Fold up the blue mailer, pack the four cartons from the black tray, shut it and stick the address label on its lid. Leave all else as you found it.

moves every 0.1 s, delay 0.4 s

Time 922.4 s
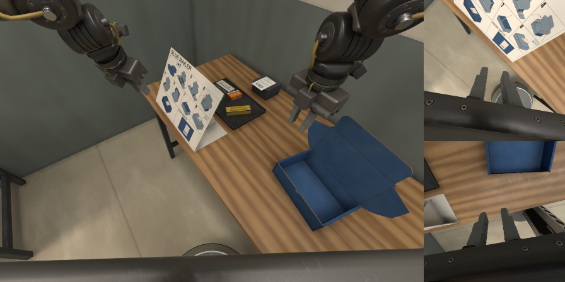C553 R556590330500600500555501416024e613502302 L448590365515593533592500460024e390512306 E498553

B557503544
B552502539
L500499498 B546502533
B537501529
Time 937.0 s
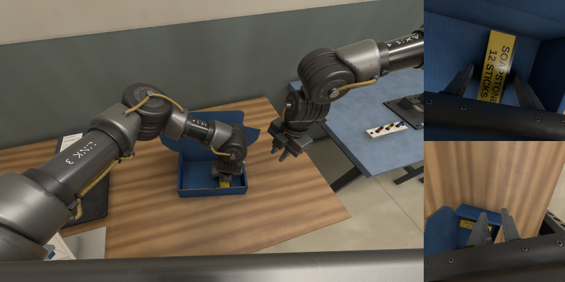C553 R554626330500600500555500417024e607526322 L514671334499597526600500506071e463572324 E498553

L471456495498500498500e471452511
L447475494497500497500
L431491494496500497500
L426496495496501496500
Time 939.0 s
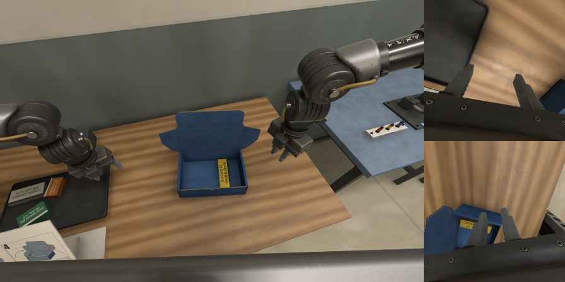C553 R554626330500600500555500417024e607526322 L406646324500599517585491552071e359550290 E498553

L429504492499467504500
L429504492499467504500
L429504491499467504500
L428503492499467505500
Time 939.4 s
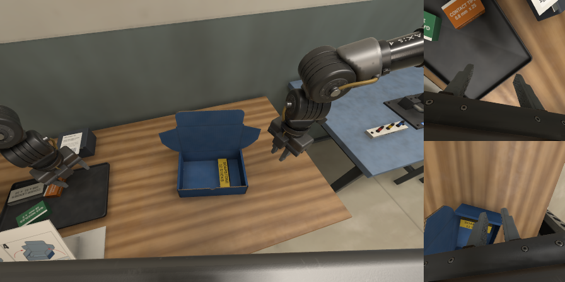C553 R554625330500600500555500417024e607525322 L378648321489599512554496584071e350551274 E498553

L428503491499467505500
L432503492499469504500
L442503493499473504500e504500510
L454502495499478503500
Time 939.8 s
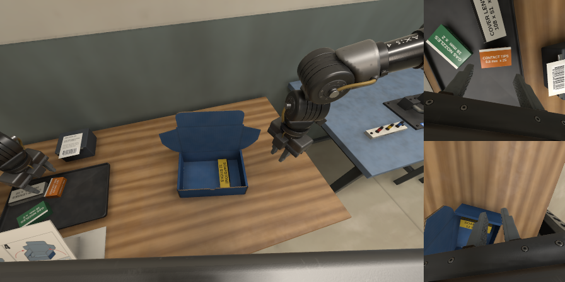C553 R554626330500600500555500417024e607526322 L350650317481598503512499599071e346552265 E498553

L474500498500488502500
L490500500500495501500
L500499501
hold
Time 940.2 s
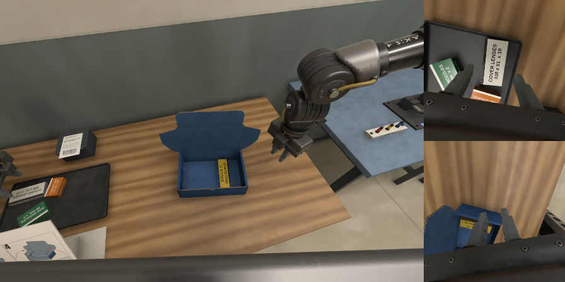C553 R554626330500600500555500417024e607526322 L325652313477597493471500596071e347553266 E498553

hold
L501513499500501501505
L502527498500502501500
L502535497
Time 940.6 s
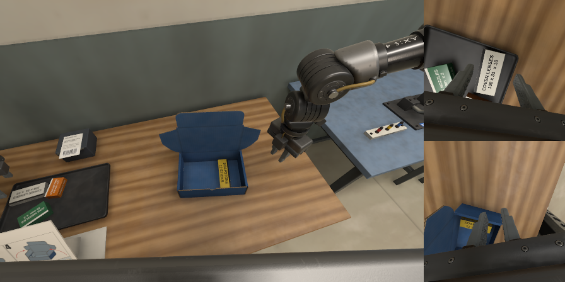C553 R554627330500600500555500417024e607527323 L320652313477597491464500593071e347554269 E498553

L502534498
L501531499
L500527500
L501517500
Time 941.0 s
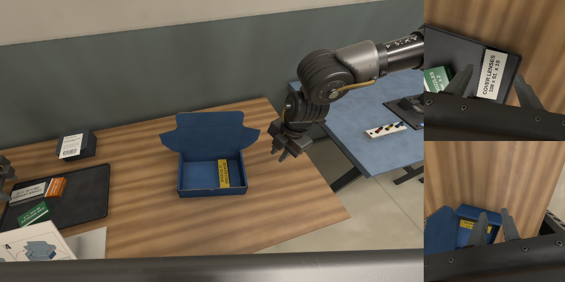C553 R554627330500600500555500417024e607526323 L320659313476597491465500594077e348556270 E498553

L501507500500500501500
hold
hold
hold
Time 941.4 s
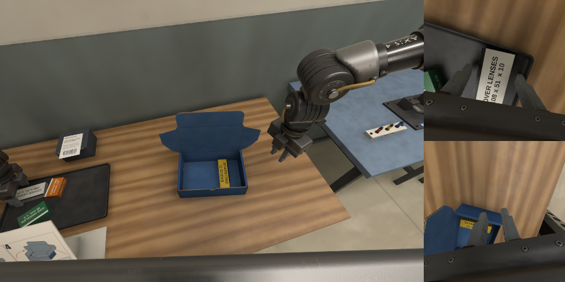C553 R554627330500600500555500417024e607526322 L321671312476597491465500594076e350562274 E498553

L499500499500500500460
L499500500500500500460
L500500500500500500460
L501499500500500500460
L501499500500500500460
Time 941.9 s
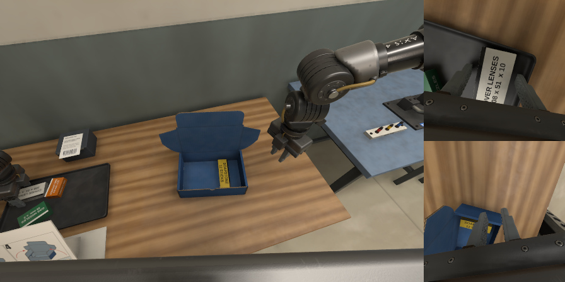C553 R554627330500600500555500417024e607526323 L321672312475596491465500594076e351564274 E498553

L500500500500500500490
L500491500500500500490
L500474499500500499490
L503457500500501499500
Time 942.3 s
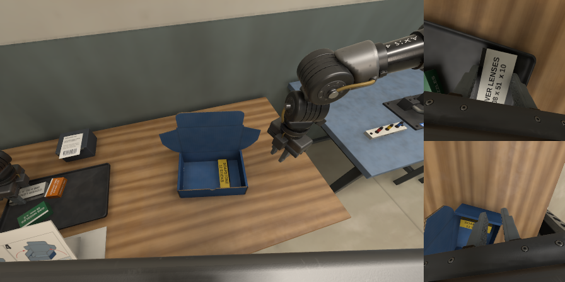C553 R554627330500600500555500417024e607526322 L321672312475596491465500594055e351564274 E498553

L508446499500502499500
L523451502500507500500
L544467505500514500500
L561484508499519500500
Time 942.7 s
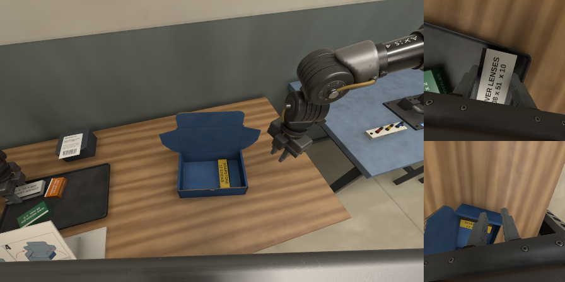C553 R554627329500600500555500417024e607526322 L321665312475597491466500594055e350561272 E498553

L569494509499522499500
L571499509499523499500e506497518
L572500508500523499500e510496525
L572500508500522499500
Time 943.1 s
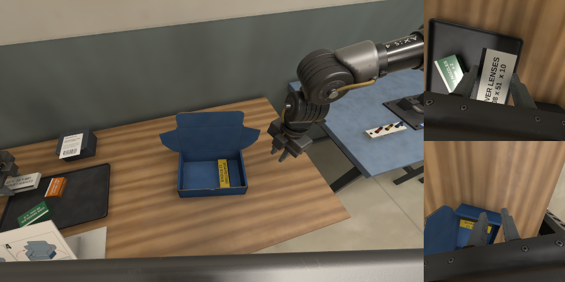C553 R554627330500600500555500417024e607526323 L332649314474597495478499598055e346553265 E498553

L573500509500523499500
L573500509499523500500
L573500508499523500500e530498551
L572499509500523499500e536491554
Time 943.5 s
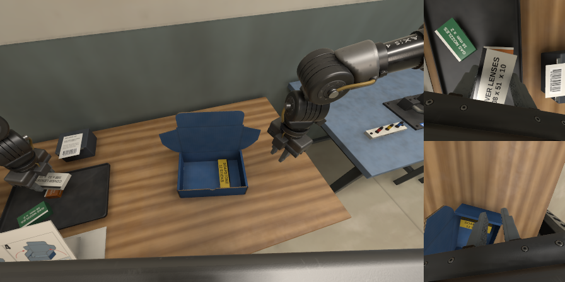C553 R554626330500600500555500417024e607526322 L360648317474597503508500600055e348551270 E498553

L571499508500522499500e542492554
L570499508500522499500e547495552
L570499508500522500500e556492551
L571499508500523500500e562493549
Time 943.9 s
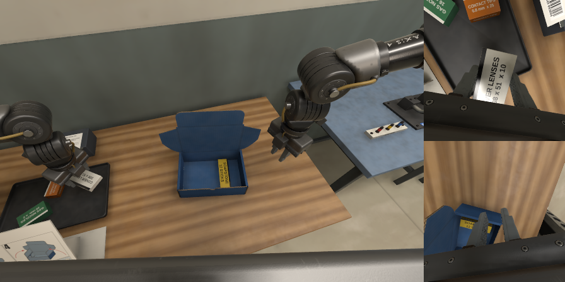C553 R554626330500600500555500417024e607526322 L388647321476596510539500592055e357551287 E498553

L572499508500523500500e564498543
L572499508499522500500e563501535
Re499498500 L571499508500522499500e565497530
L571498508500522499500e568492525
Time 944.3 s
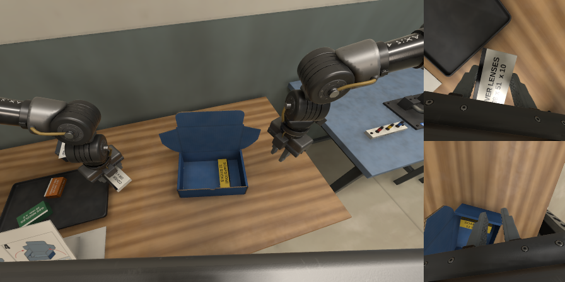C553 R554626330500600500555500417024e607526322 L416647324480596517565500576055e375548308 E498553

L571498508500523499500e565493519
L571500507500523500500e560498513
L571499507500523500500e559502509
L570501508500522499500e553503505
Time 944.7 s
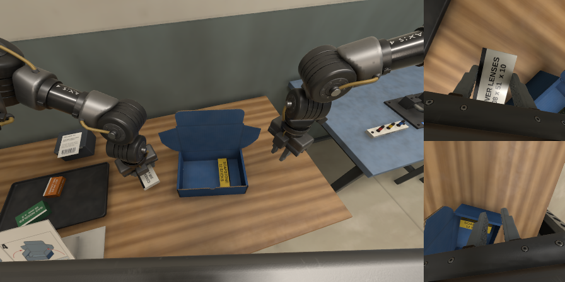C553 R554625330500600500555500417024e607526322 L444646327486597522585500553055e401547323 E498553

L567506507500521499500
L551519506501516499500
L527534505e516538499
L507545504500503500500e502545498
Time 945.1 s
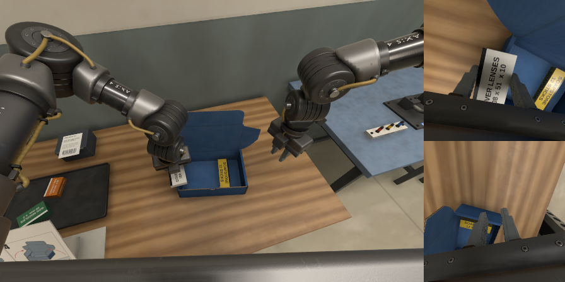C553 R554626330500600500555500417024e606526322 L472647331493597525597501524055e426546329 E498553

L498545503e498539497
L496537502e500527497
L497525501
L499515499
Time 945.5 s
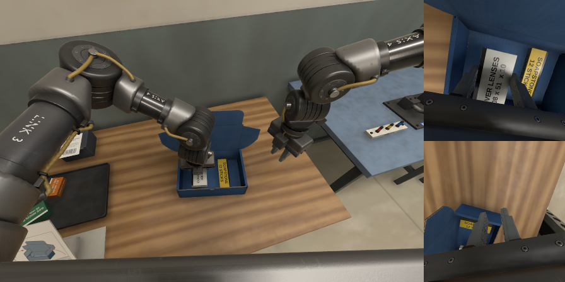C553 R554626330500600500555500417024e606526322 L489656333498597526600500506055e441554330 E498553

L500509499
L499505499
hold
hold
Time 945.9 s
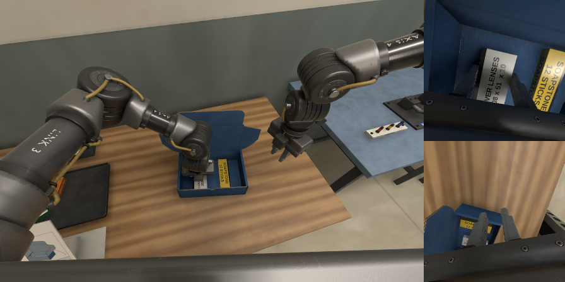C553 R554626330500600500555500417024e606526322 L489669334498597526600500506055e442566329 E498553

L500500500
hold
L500500500500500500525
hold
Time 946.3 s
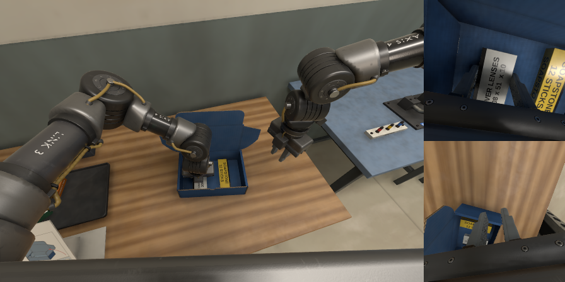C553 R554626330500600500555500417024e607526322 L489671334498597526600500506055e442568329 E498553

hold
hold
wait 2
L500497500
L500482499
